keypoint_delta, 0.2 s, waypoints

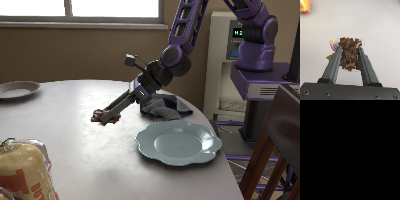R -122 334 694, -78 62 -5, -6 -1 100, 35. Camera 438, 0 38 92, 100 0 0

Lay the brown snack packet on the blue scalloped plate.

R548499511511504485501504475
